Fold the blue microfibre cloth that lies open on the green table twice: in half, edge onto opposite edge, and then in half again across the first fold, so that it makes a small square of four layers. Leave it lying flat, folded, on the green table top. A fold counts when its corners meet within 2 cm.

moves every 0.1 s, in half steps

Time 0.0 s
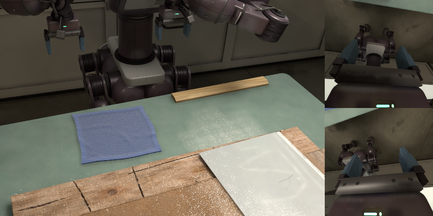C536 R427660543500600499405500469094e348627577 L516660577501600500405501469094e598639565

R500500500500500500460 L500500500500500500460
R495514498500512500460 L491508485500514500460e495488496
R485536494499534497460 L477522463499534497460e490466487
R476564485498556495500 L460538438498556495460e479442478
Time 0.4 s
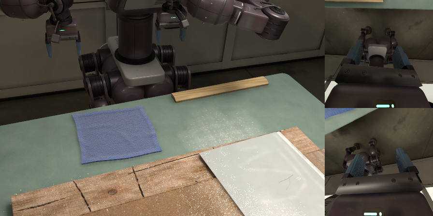C536 R425665543501600499401501484073e347629578 L513663572502600500401502484068e597637564

R476582476496574494460 L446552419496574494460e462444472
R483592469496584494464 L442562409495584496469e450478474
R497594462496588494500 L442570409495588496500e443510475
R514590454496586494500 L445576412496588494500
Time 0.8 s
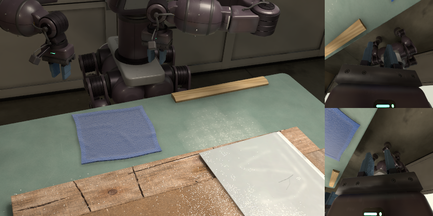C536 R423683536504600495409505541029e346634582 L502676554505600496409506541030e588631559

R530580448496584494500e523508444 L447578417494586493500
R541564448496578494500e527504433 L453576429495578496500
R543550451498570495500e533520436 L462572442495570496500e459538493
R544538456498562495500 L469568451497562497500
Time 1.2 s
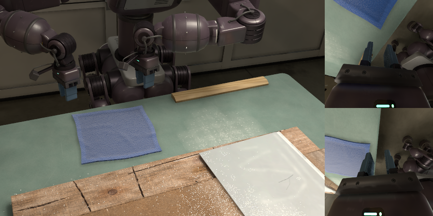C536 R430696526504600491443509581029e351636570 L493691540505599491442510581030e577637556

R546532461498556495500 L472568459497558497500
R545528463497552497500 L476564465497552497500
R536518472497538497500 L483548479496540498500
R519508487 L493524490
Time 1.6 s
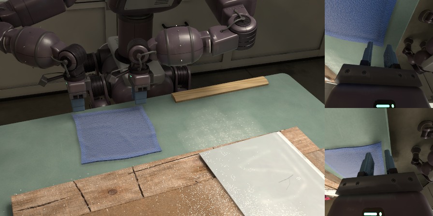C536 R438701519503599489471512595029e358651563 L489702534504599488472512595030e571642555

R503500497498506499500 L498506499
L500500500500500500500
R500502500500500500500
hold
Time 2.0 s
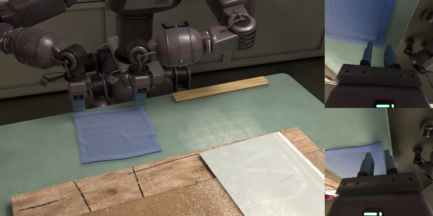C536 R438701519503599488472512595029e359652563 L489702534504599488472512595030e571643555

hold
R501508498 L496508500
R500524496 L488524497
R500534496 L485536495
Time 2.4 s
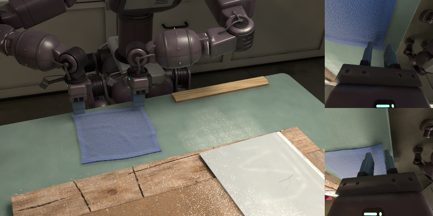C536 R438703519503599488472512595029e359654563 L488704534504599488472512595030e570644555

R499532497 L489536495
R500524500 L497526497
R500516500 L501516498
R501508498 L500510500
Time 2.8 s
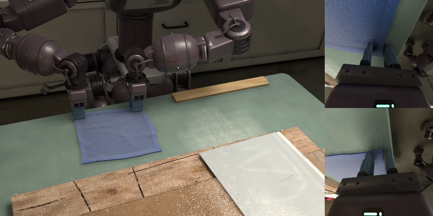C536 R438708518503599488472512595029e360657564 L487709533504599488472512595030e568647556

R501506498
R501508498
L500508500
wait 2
R501508498500500500470 L500506500500500500490
L500506500500500500490
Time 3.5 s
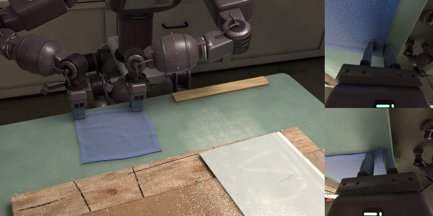C536 R438709518503599489472512595029e360657564 L487709533504599489472512595030e568647556

L500506500499500502490
L502506496497500501490
L502506496498500499490
L502506496498500499490
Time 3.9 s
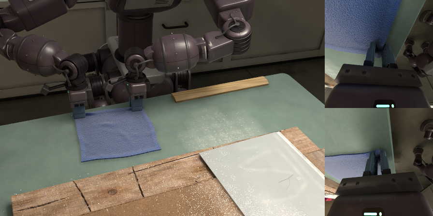C536 R438709518503599489472512595006e360657564 L486709534504599489472512595020e568647556

L502506496500498500490
hold
hold
hold
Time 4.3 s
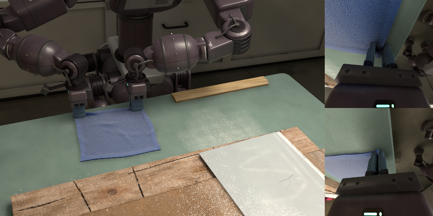C536 R438709518503599488472512595004e360657564 L486709534504599489472511595020e568647556

hold
L501504498500500500494
L500506500500500500495
L500506500500500500495
L500506500500500500495
hold
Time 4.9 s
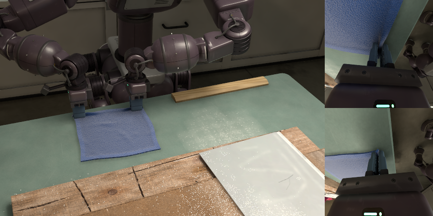C536 R438709518503599488472512595004e360657564 L487710533504599488472512595010e568647556

hold
L500506500
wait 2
L500506500502500501490
hold
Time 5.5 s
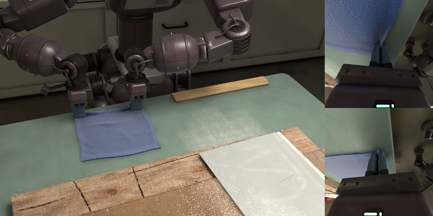C536 R438709518503599488472512595004e360657564 L486709533504599488472512595004e568647556

hold
hold
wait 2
R502466486508500501500 L506466485505500502500
R508428468515498505500 L509430469513500506500
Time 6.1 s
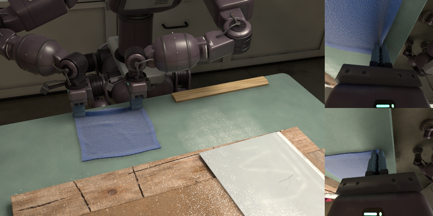C536 R439705516503600491472509595004e361657563 L487705531503600491471510595004e568647555

R515408446519498506500 L516412448516500507500
R519420436521500507500 L516424444516500507500
R523442425522500505500 L520442430516500509500
R525458419519498506500e561482426 L523458423516500509500e498478495
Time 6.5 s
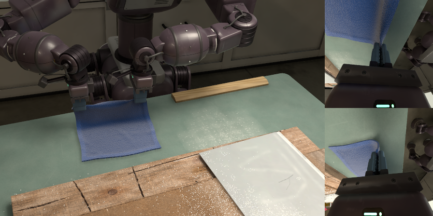C536 R443690503499600506471494596004e370654550 L490691519497600502471497596004e570639554

R526474417519498506500e563474427 L526474422515500511500e493486497
R522486416519500506500e565472433 L523488423514500513500e486496498
R523508423519500506500e566480440 L522506426515500515500
R522520426517498505500e566478444 L521520433515500515500
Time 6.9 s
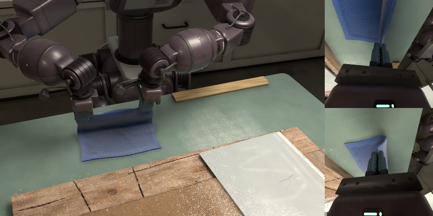C536 R448688486494598519471481594004e383649536 L495689503487598513472484595004e567638553

R520530435517498505500e568488451 L520528441513500515500
R516536444517500505500e569502458 L516534448511500516500
R513548456518500508500e566504464 L512544457512502516500
R510552463519498506500e564506469 L509550465513502519500
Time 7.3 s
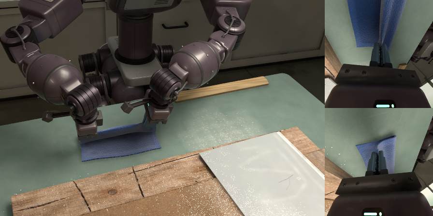C536 R451696475490594531472467590004e397648527 L498696493476595521476473593004e560643553

R509550471519498506500 L507550475511502520500
R504548480517500505500 L507546484509502519500
R502534490511500505500 L503534493508502512500
hold
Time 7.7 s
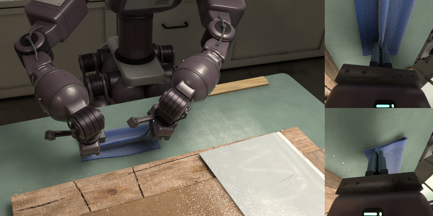C536 R452704472487591540472458586004e408651523 L499704489466590527480465592004e552648554

L499500502
R499500502
hold
L500504500
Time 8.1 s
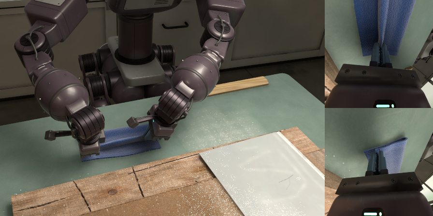C536 R452704472487591540472458586004e408651523 L499704490466590527480465592004e552648554

R500498500 L502500501
L502502501
hold
hold
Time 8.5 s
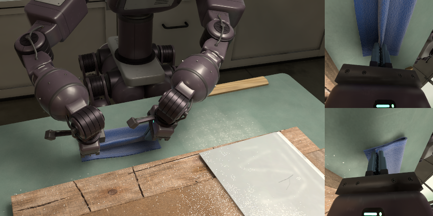C536 R452703472487591540472458586004e408651523 L499704490466590527480465592004e552648554

hold
hold
R498500499500500500531 L500500500500500500526
hold
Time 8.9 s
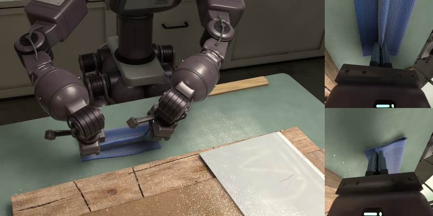C536 R452704472487591540472458587004e408651523 L499704490466590527480466592006e552648554

hold
hold
hold
hold
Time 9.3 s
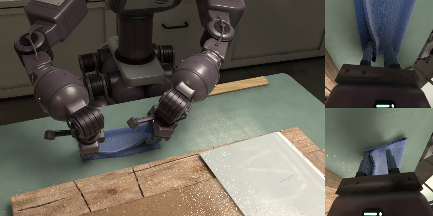C536 R452703472487591540472458587035e408651523 L499704490466590527480465592030e552648554

R502494495 L502494496498500499500
R506482485496500498500 L504480486494498499500
R509466475488500497500 L509464475488496497500
R509452469478500495500 L510452467481496494500
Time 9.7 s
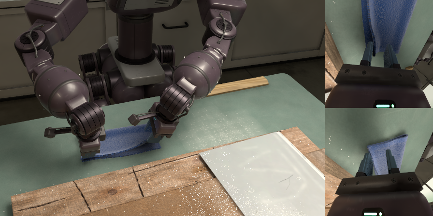C536 R453699468489593535472463589035e408649522 L500699486467592521478471593030e553646554

R521452483477486492500 L520446480480488491500
R543460512487462490500 L542446508488476488500
R563474541495442491500 L563454537498464486500e619476513
R573484557497430492500 L572458559503458484500e627474524
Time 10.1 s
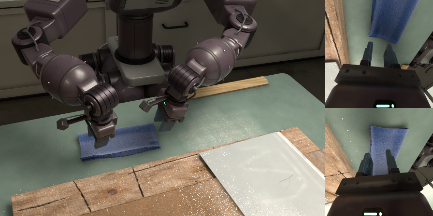C536 R462691471487596523445473579035e407646522 L509689489474596509459481589030e569641554

R577492567497422492500 L573462576503456484500e627474535
R584498572497418492500 L577468587501454483500e619476542
R586502573497418492500 L577474589502454481500e607474545
R584506572497420492500 L573476592504452482500e595474547
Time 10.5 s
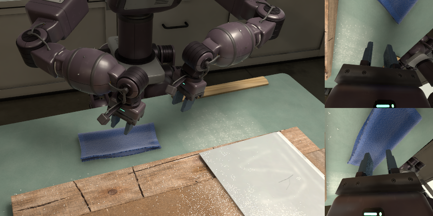C536 R479691486481598511410479537035e410647521 L525683506485599502431488571030e593636562

R585508570498420490500 L573478592504452482500e587472550
R587512571498420490500 L572478593502454481500e580472551
R579518568497424492500e538510493 L568482589502456481500e569472551
R562524554497438492500 L556486575502462486500
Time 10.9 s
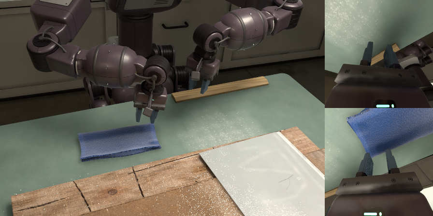C536 R494694499484599500402484490035e418650520 L537679523495600499413496549030e610630572

R541522536498454495500 L542490554502472490500
R520516520499476497500 L520494529502486495500
hold
L500500500
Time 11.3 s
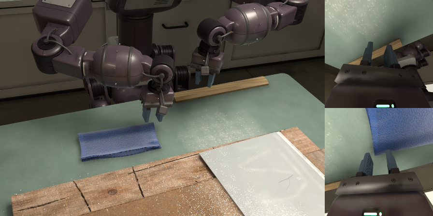C536 R500697504486599495406486469035e421651520 L543678530500600500407500537030e615628577

L500500500
hold
hold
R501500498
hold
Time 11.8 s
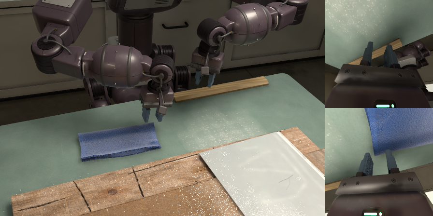C536 R499697503486599496406486470035e420651520 L543678530500600500407500537030e615628577

L500498500
L500496500
hold
hold
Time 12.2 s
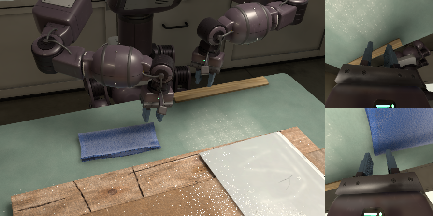C536 R500697503486599496406486470035e421651520 L543677530500600500407500537030e615628577

hold
R501506492
R504524462500504500500
R506542442500508500500
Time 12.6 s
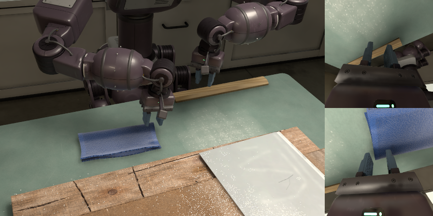C536 R500699499486599496405486472035e422652520 L543677530500600500407500537030e615628577

R506554448500508500500
R504552471500506500500
R500536489
R499518497
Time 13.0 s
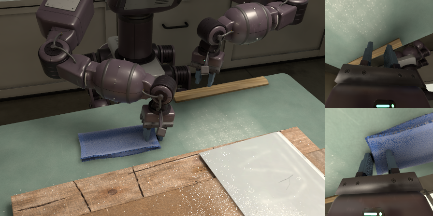C536 R501708493486599497404486475035e425656521 L543677530500600500407500537030e615628577

R497510501
R497510501
hold
hold
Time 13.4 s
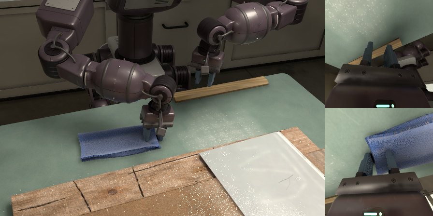C536 R501708493487599496404486475035e425656521 L543677530500600500407500537030e615628577

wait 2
R498510499502500501490
R498510499502500501490
R497510501502500501490
hold
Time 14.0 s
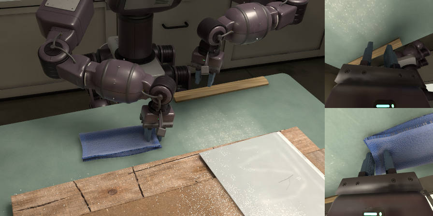C536 R501708493487599496404486475026e425656521 L543677530500600500407500537030e615628577

R498508499499500502490
R500508500500500500490
R501510503501500498491
R501510503503500499492
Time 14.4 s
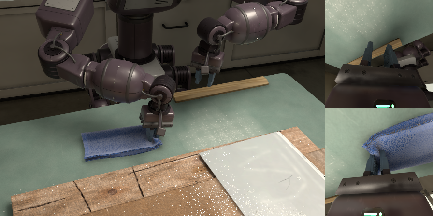C536 R500708493486599496404486475010e425656521 L543677530500600500407500537030e615628577

R501510503502500501495
R501510503502500501495
hold
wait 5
R486468496502498490500
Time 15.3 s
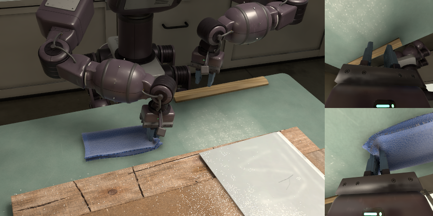C536 R500708493486599496404485475009e425656521 L543677530500600500407500537030e615628577

R470434493505498483500
R450418484507498479500
R439426484506498481500 L499498502
R428442479506498481500
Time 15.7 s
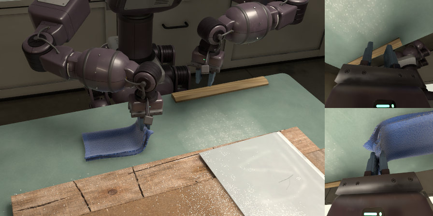C536 R492693490498600499404498473008e412650522 L543677530500600500407500537030e615628577

R423458477506498481500
R421472476507498479500e418472527
R423486477507498479500e423476531
R425504477506498481500e431486533
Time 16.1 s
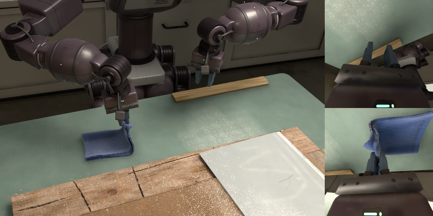C536 R476687486512599504405513472008e395644527 L543677530500600500407500537030e615628577

R430518480506498481500e440496532
R438530481506498481500e449502532
R446536485507498479500
R456542487507500479500
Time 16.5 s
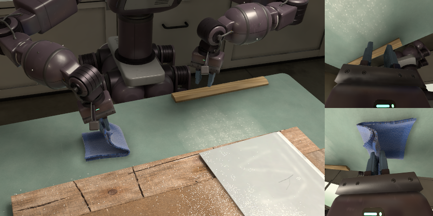C536 R463691482526596508408527471008e384644533 L543677530500600500407500537030e615628577

R463548490506500481500
R473550492506498481500
R480548496505498483500
R490530498503500488500
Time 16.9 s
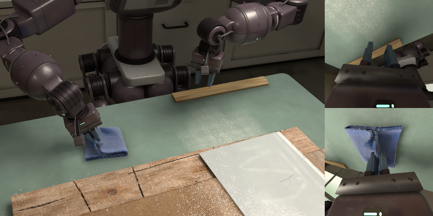C536 R457701480538592513413540472008e381649537 L543677530500600500407500537030e615628577

hold
hold
hold
hold
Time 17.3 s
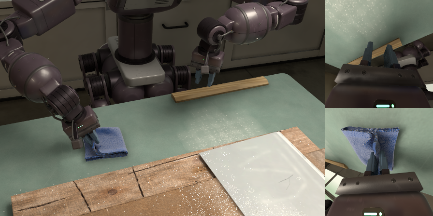C536 R456702480540591513414542472008e380649538 L543677530500600500407500537030e615628577

R490502498
R481502494
R481502494501500498500
hold
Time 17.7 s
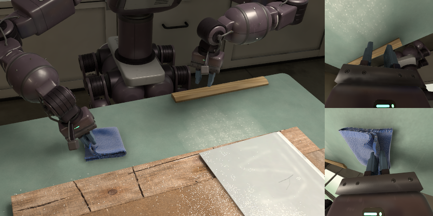C536 R454703479540591513414542472008e380649538 L543677530500600500407500537030e615628577

hold
hold
R500500500500500500522
hold
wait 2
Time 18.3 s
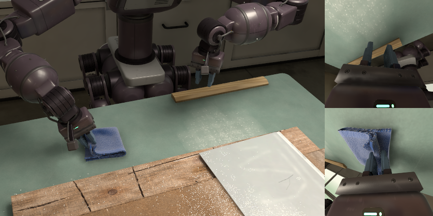C536 R454703479540591513414542472021e379649539 L543677530500600500407500537030e615628577

hold
hold
R498498499
R490488498498500504500
R481474494498500510500
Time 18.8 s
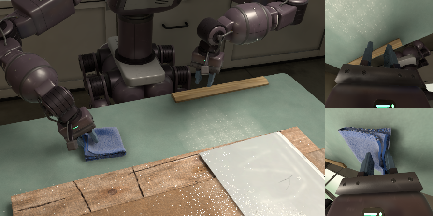C536 R453702479540591513413542472030e379649539 L543677530500600500407500537030e615628577

R472456490495498517500
R465446491494500524500
R444438499492510527500
R425436515495522526500
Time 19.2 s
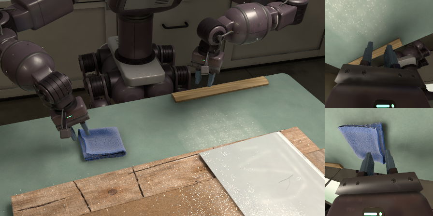C536 R445692478526596508408527473030e376640539 L543677530500600500407500537030e615628577

R413440538498528525500e442412542
R414452556498528525500
R426466563498526523500
R442478557498520519500
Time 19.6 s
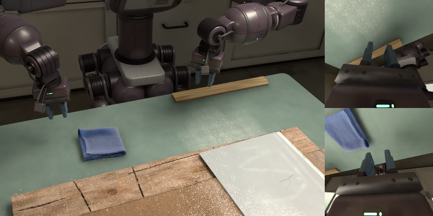C536 R430682486511599502401512489030e365622548 L543677530500600500407500537030e615628577

R465488535500512511500
hold
L501500498
R503502499502500501500
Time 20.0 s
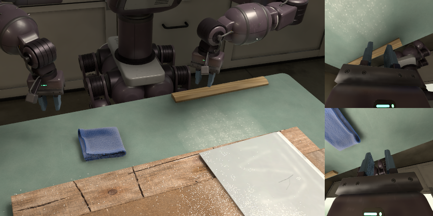C536 R424680492505600501400505496030e362617552 L543677530500600500407500537030e615628577

hold
R500500500
hold
hold
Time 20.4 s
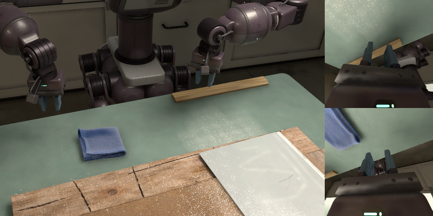C536 R424680492505600502400505496030e363617552 L543677530500600500407500537030e615628577

hold
hold
hold
hold
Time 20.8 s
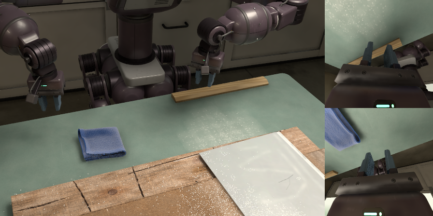C536 R424680492505600502400505496030e363617552 L543677530500600500407500537030e615628577

hold
hold
hold
hold
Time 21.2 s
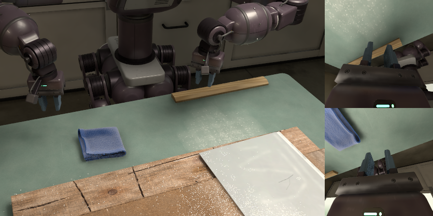C536 R424680492505600502400505496030e363617552 L543677530500600500407500537030e615628577

done
